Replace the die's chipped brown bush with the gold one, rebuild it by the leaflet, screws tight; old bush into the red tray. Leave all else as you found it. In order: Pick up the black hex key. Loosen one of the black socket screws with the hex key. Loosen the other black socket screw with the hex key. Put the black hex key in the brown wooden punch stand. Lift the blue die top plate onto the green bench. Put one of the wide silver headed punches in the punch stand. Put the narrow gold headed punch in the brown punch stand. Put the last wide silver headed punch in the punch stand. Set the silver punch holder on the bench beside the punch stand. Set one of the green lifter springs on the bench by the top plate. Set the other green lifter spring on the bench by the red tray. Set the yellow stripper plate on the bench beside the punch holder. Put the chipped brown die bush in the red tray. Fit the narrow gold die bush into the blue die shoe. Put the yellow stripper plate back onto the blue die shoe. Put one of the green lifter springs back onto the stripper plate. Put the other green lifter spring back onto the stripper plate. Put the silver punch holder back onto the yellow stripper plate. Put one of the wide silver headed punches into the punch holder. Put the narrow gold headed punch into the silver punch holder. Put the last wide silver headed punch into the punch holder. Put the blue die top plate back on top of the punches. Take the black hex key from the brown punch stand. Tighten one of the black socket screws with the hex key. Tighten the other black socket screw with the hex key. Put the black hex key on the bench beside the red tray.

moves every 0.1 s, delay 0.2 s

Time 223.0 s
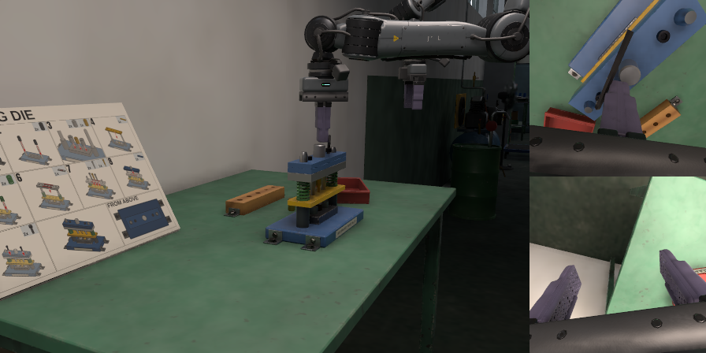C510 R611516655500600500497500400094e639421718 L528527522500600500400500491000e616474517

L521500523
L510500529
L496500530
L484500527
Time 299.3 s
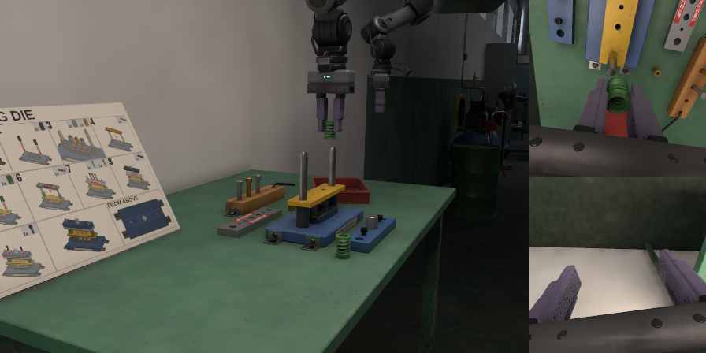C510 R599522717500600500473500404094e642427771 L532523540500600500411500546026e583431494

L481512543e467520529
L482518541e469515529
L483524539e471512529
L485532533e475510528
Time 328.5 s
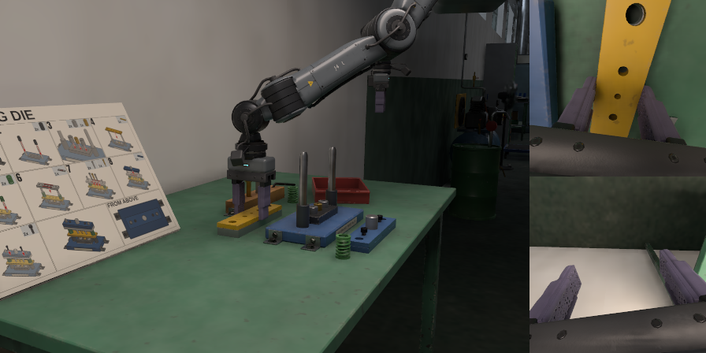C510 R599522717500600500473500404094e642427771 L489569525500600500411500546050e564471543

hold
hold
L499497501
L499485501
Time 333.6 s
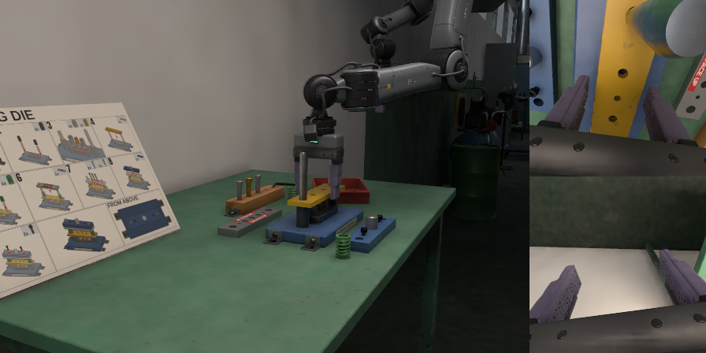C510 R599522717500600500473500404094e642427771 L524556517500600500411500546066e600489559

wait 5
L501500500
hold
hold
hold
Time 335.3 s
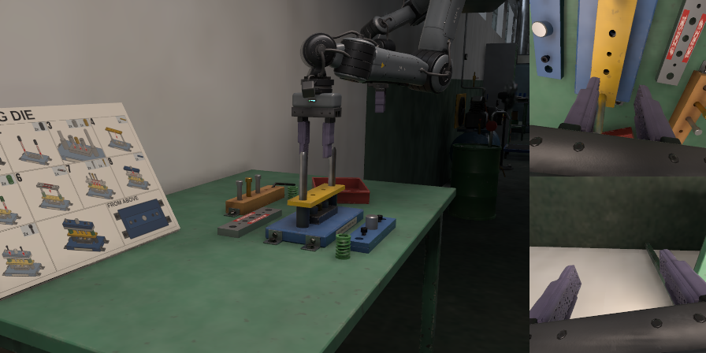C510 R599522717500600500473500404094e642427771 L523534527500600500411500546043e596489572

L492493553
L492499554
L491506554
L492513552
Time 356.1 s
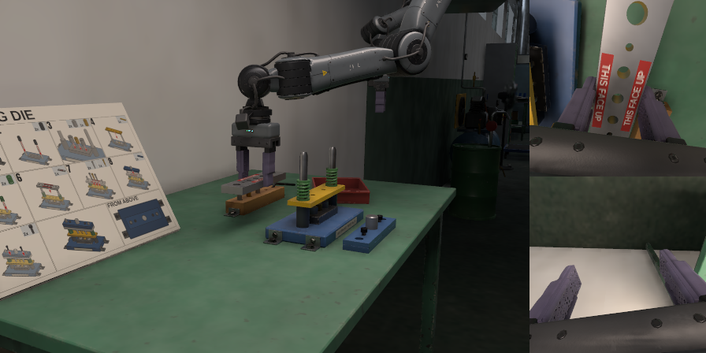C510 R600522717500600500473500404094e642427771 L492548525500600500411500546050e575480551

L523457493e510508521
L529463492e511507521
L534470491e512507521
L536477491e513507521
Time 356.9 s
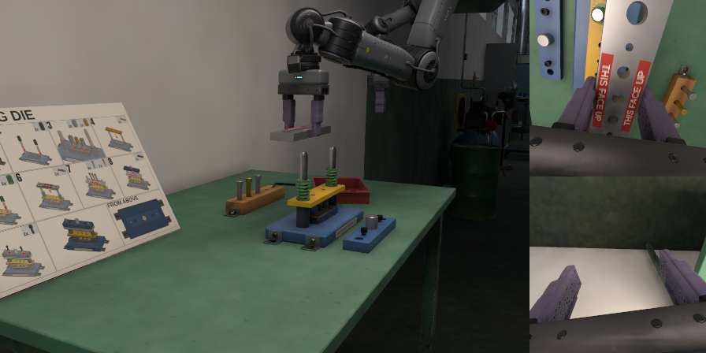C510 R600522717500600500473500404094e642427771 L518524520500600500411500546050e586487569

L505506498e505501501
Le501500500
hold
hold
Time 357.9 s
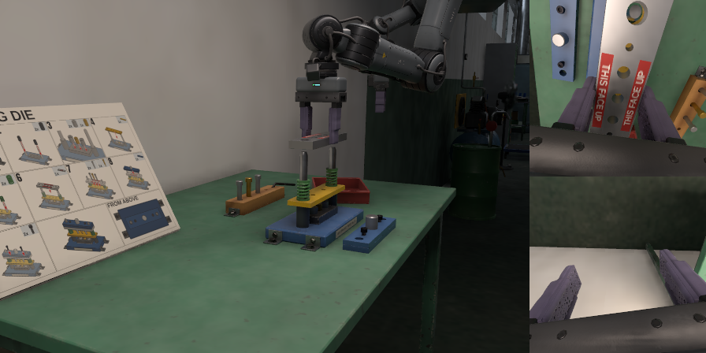C510 R600522717500600500473500404094e642427771 L525527518500600500411500546050e592489572

hold
hold
L499505499
L499513499
L500517499
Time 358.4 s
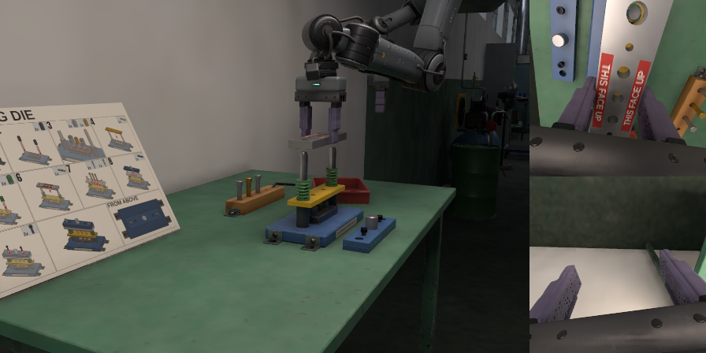C510 R600522717500600500473500404094e642427771 L525527518500600500411500546050e592489572

L499518499
L499522499500500500500
L499524499
L499514499
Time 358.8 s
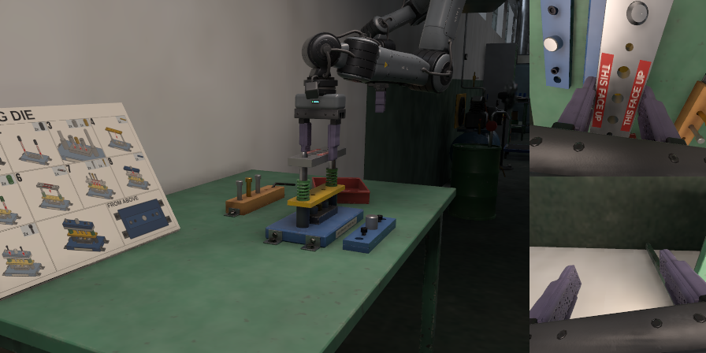C510 R600522717500600500473500404094e642427771 L525537518500600500411500546050e595489569

hold
hold
hold
L499501499500500500516
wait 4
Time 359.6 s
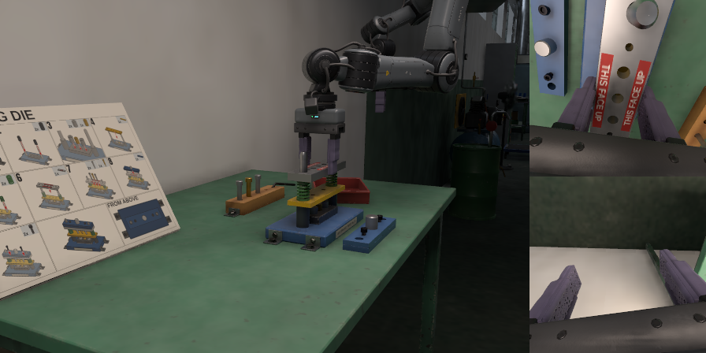C510 R600522717500600500473500404094e642427771 L525543517500600500411500546050e598490566

hold
hold
L501500501
hold
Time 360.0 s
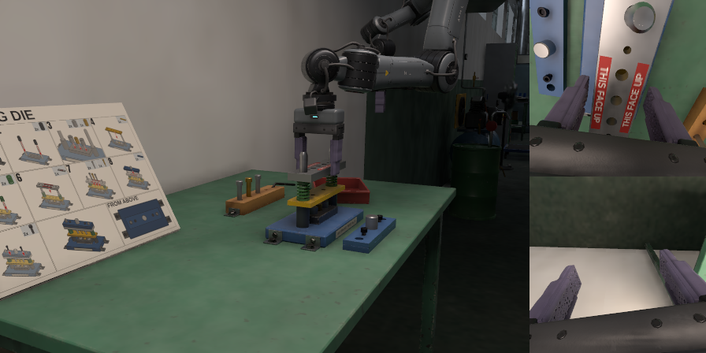C510 R599522717500600500473500404094e642427771 L524543517500600500411500546066e597490565

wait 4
L501500501
hold
hold
hold
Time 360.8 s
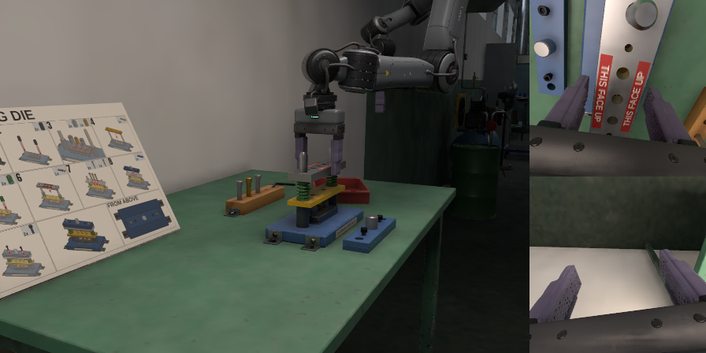C510 R599522717500600500473500404094e642427771 L525543517500600500411500546066e598490566

L499486500
L498473503500500500464
L491473515
L484481528
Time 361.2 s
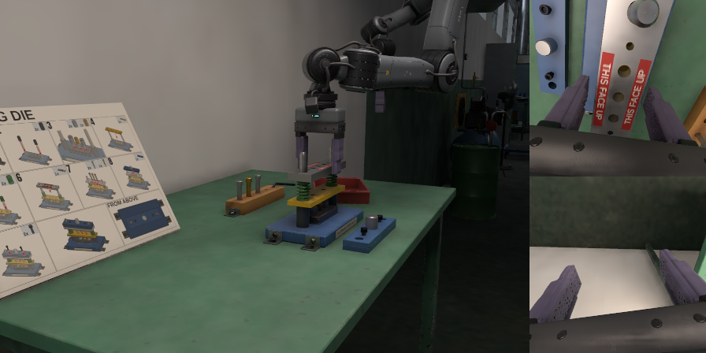C510 R600522717500600500473500404094e642427771 L525541518500600500411500546066e597490567

L478491537
L475498543
L473501546
L473502546
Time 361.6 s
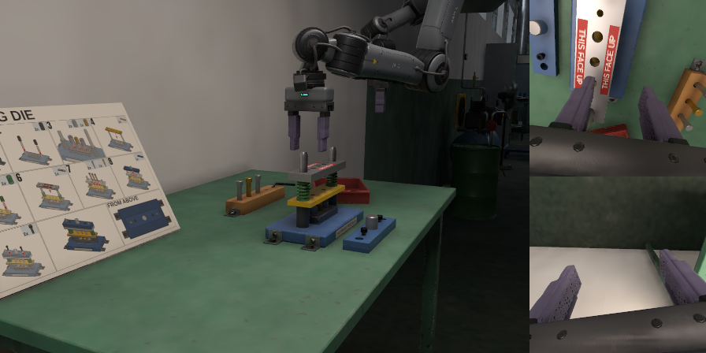C510 R599522717500600500473500404094e642427771 L518532528500600500411500546046e594489572

L473504545
L474506544
L474509544
L474511543
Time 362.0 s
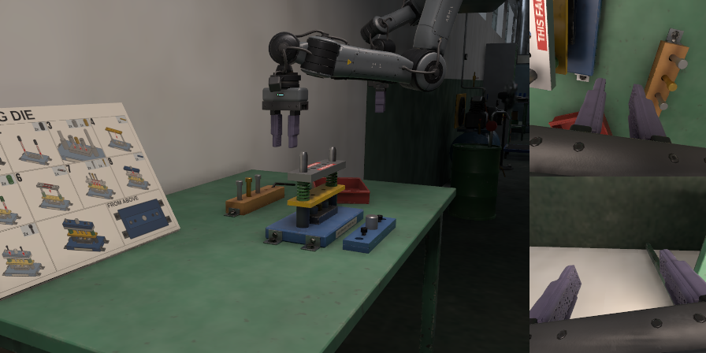C510 R599522717500600500473500404094e642427771 L506533548500600500411501546030e591488572

L477516539
L480521533
L488524521
L494523510
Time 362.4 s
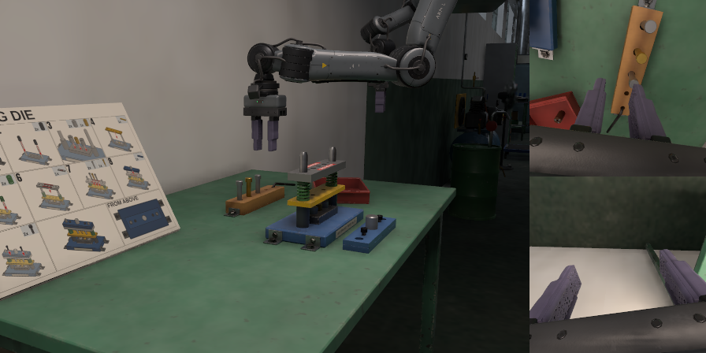C510 R599522717500600500473500404094e642427771 L495539567500600500411501546030e583486571

L498514503
L499504500
hold
hold
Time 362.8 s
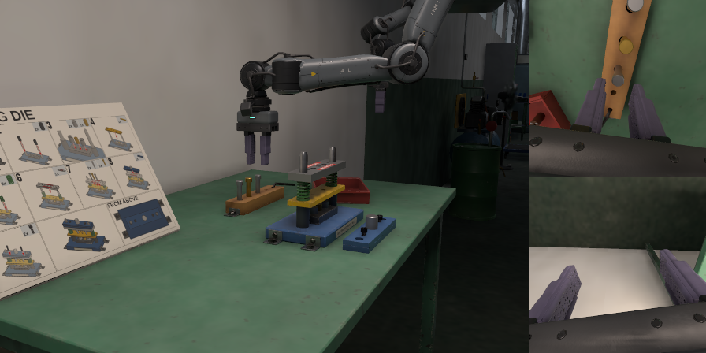C510 R599522717500600500473500404094e642427771 L492548573500600500411501546030e580485569

L501509500
L501518500
L501520499
L500516499
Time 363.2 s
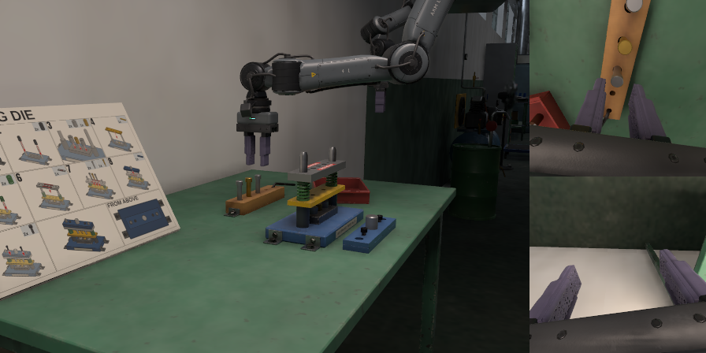C510 R599522717500600500473500404094e642427771 L491549573500600500411500546030e580485568

L499509500
L500504500
hold
hold
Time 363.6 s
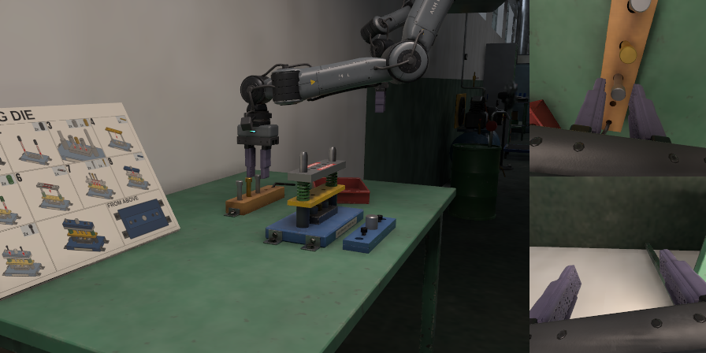C510 R599522717500600500473500404094e642427771 L492556573500600500411500546030e579484566

L500500500500500500470
hold
hold
hold
hold
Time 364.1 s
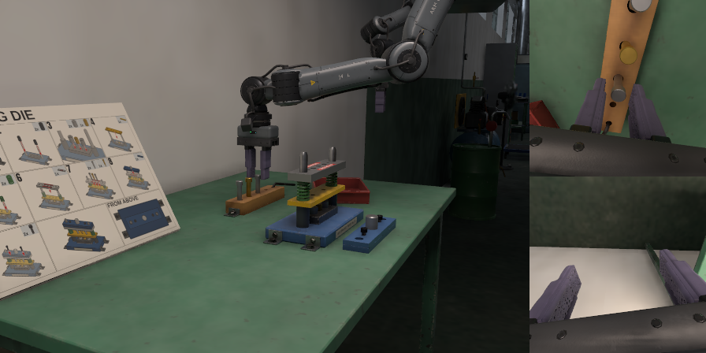C510 R599522717500600500473500404094e642427771 L492556573500600500411500546030e579484566

hold
hold
hold
L500485500
L500469500
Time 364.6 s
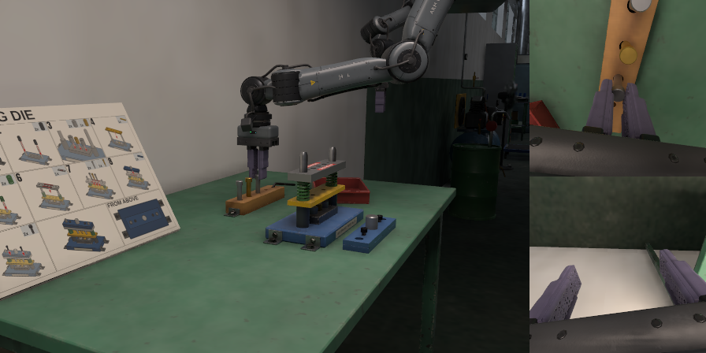C510 R599522717500600500473500404094e642427771 L492556573500600500411500546016e579484566

L502460497
L505457493
L510460487
L515464480
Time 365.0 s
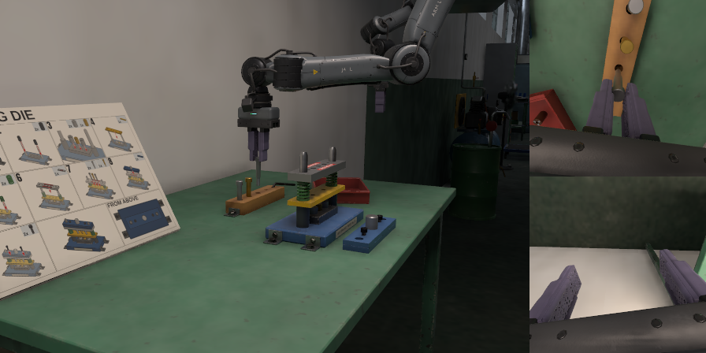C510 R599522717500600500473500404094e642427771 L492543572500600500411500546016e581485569

L522470471
L526474465
L529480461
L531485459e516504503
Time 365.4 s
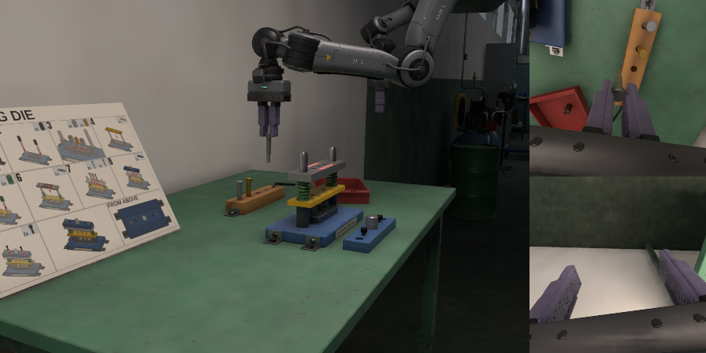C510 R599522717500600500473500404094e642427771 L500527562500600500411499546016e585487575

L533491457e515504501
L533494456499500500500e511503501
L532496456
L531498458
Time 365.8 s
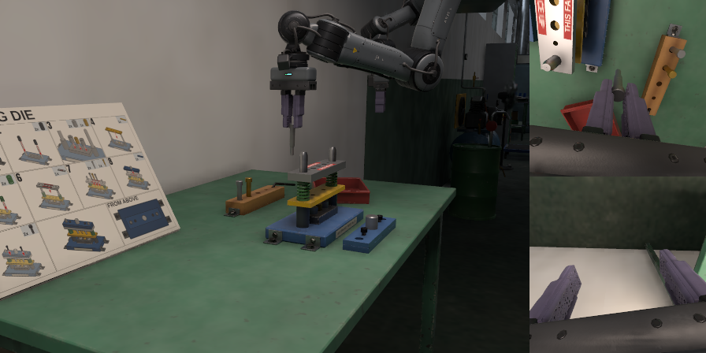C510 R599522717500600500473500404094e642427771 L514521543500600500411500546016e591488578

L527499464
L520500473
L510500485
L503499495
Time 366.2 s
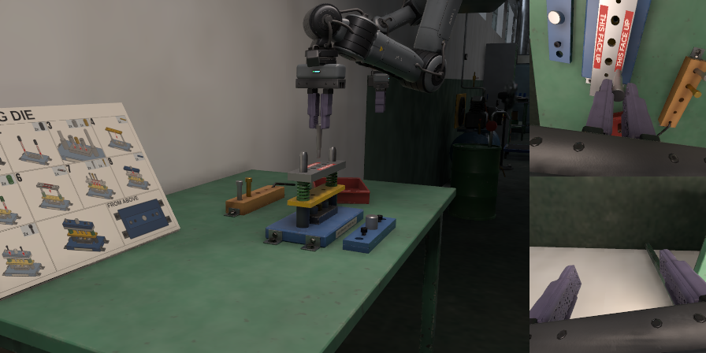C510 R599522717500600500473500404094e642427771 L527521527499600500411500546016e594489579

hold
hold
L499509500499500499500
L499518499
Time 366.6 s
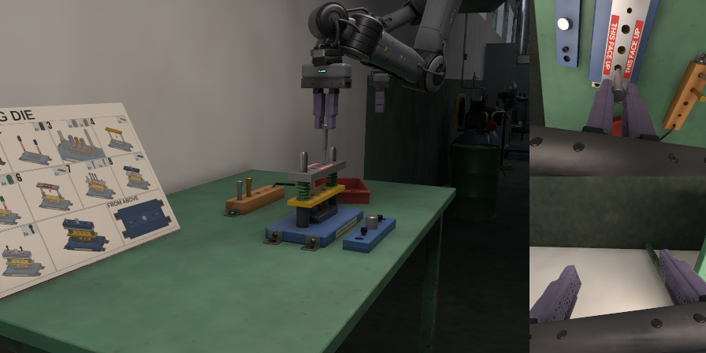C510 R599522717500600500473500404094e642427771 L528520524500600499411500546016e594489578

L500521499
L500520500500500500500
L500521501
L500523500
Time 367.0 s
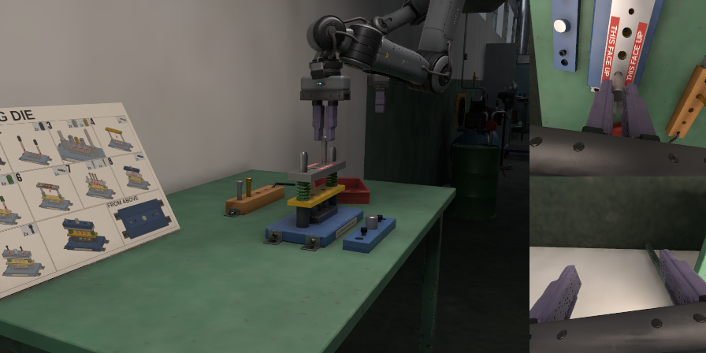C510 R599522717500600500473500404094e642427771 L528528524501600499411501546016e597490576

L500522499
L500519500
L500511500
L500504500
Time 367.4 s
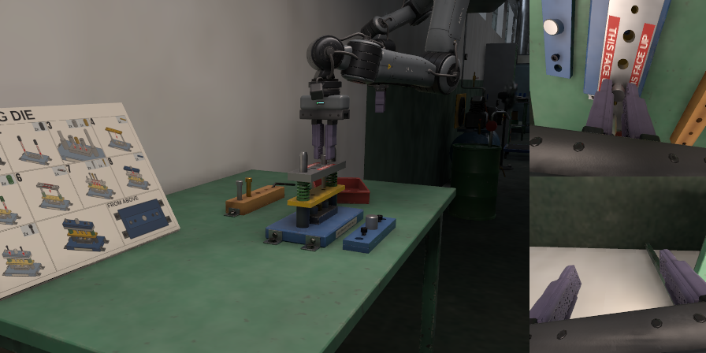C510 R599522717500600500473500404094e642427771 L528538524501600499411502546016e601490572

hold
hold
L500501500500500500514
hold
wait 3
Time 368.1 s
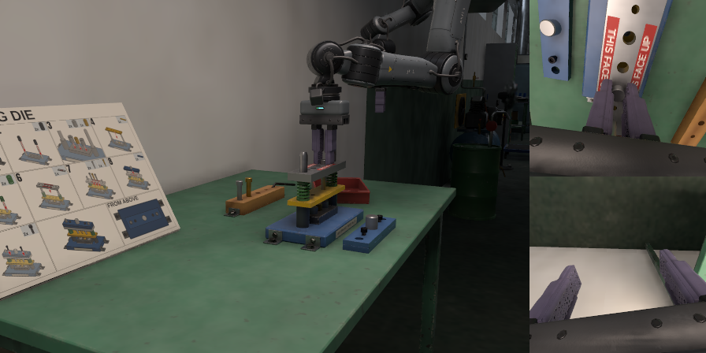C510 R599522717500600500473500404094e642427771 L528539524501600499411502546016e602490571

L499501501
hold
hold
L498488502
L496476504
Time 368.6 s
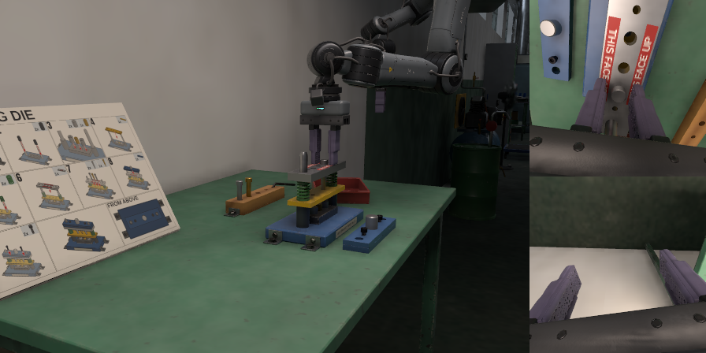C510 R599522717500600500473500404094e642427771 L528539524501600499411502546029e602491571

L487476511
L478483520
L470491528
L465498532
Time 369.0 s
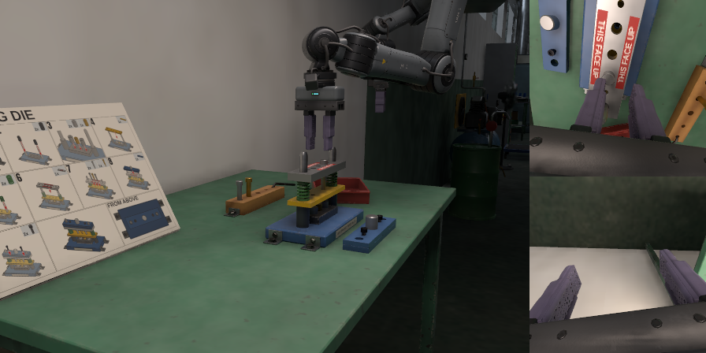C510 R599522717500600500473500404094e642427771 L524531528501600499411501546030e598490574

L464502534
L464504534501500501500
L465506534
L465508533
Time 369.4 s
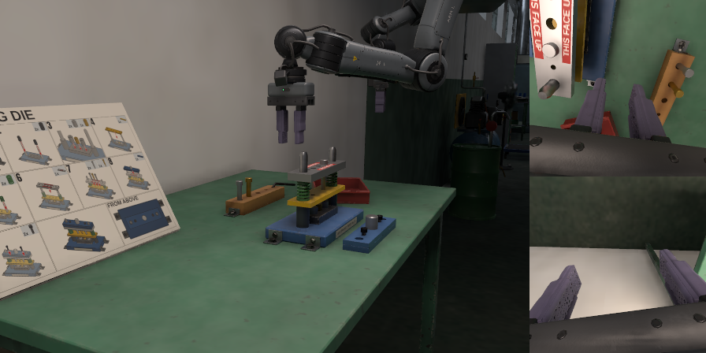C510 R599522717500600500473500404094e642427771 L509530542501600498411502546030e592489572

L466512531
L468516529
L474521525501500501500
L480524519
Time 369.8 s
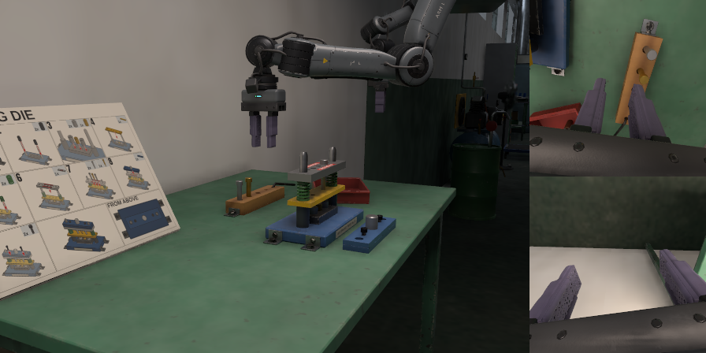C510 R599522717500600500473500404094e642427771 L494535556501600499411501546030e582486569

L489525511
L495523504
L499514501
hold
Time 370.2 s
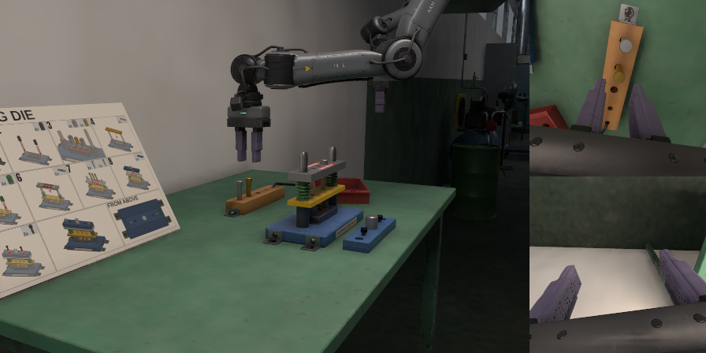C510 R599522717500600500473500404094e642427771 L486545563501600499411501546030e575483566

hold
L499509500
L499518500
L500519500
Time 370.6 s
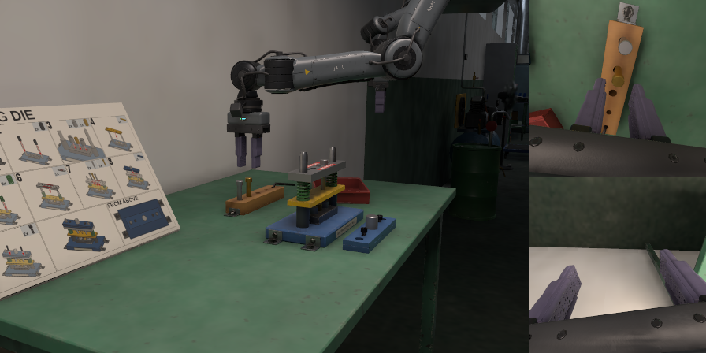C510 R599522717500600500473500404094e642427771 L486548563500600500411500546030e575482565

L500516501
L500510500
L499504500
hold
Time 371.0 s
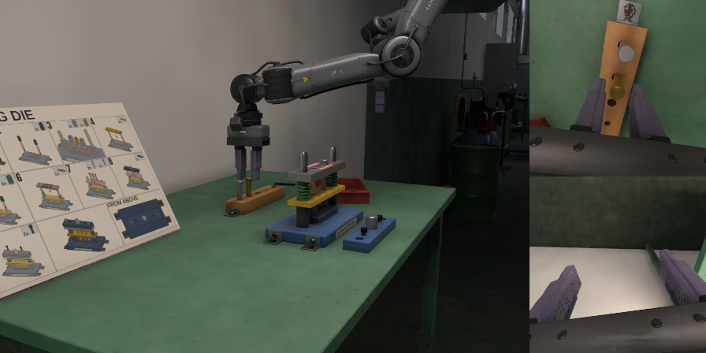C510 R599522717500600500473500404094e642427771 L486556563500600500411500546030e573482563

hold
L501500500500500500470
hold
hold
hold
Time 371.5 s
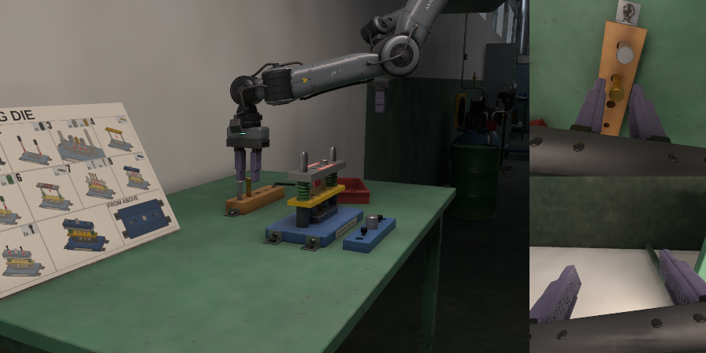C510 R599522717500600500473500404094e642427771 L486556563500600500411500546030e573481563

hold
hold
hold
hold
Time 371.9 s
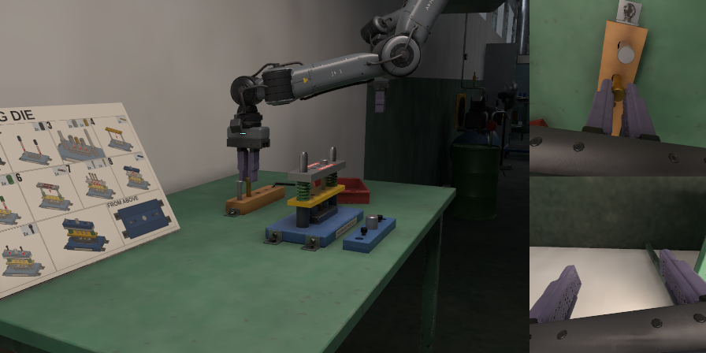C510 R599522717500600500473500404094e642427771 L486556563500600500411500546016e573482563

L500486500
L500470499
L501460497
L505457494
L511459488
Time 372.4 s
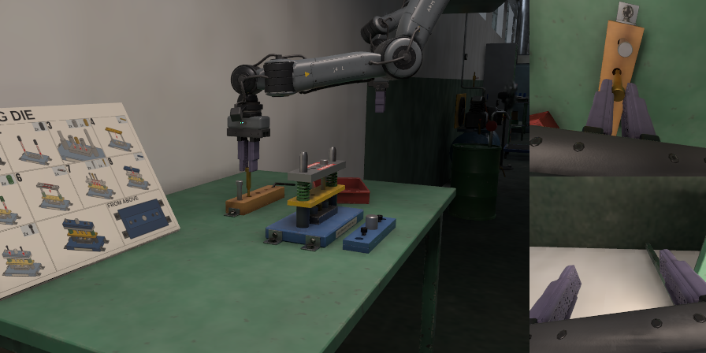C510 R599522717500600500473500404094e642427771 L486548563500600500411500546016e574482564

L516464482
L522470474
L527474468
L531479464e516506505
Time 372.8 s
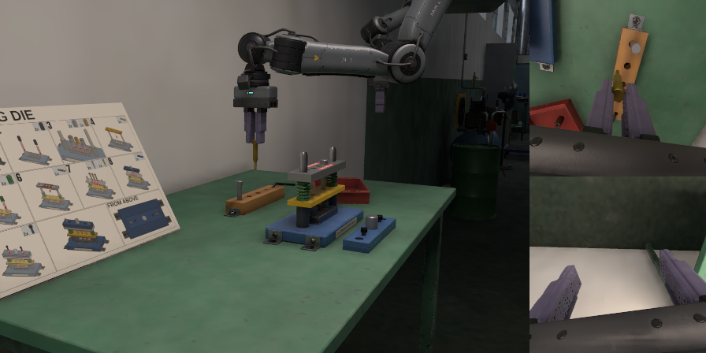C510 R599522717500600500473500404094e642427771 L492530556499600500411499546016e578484569

L533485461e516506502
L534490459e513504502
L534493459499500500500e511503502
L534496459
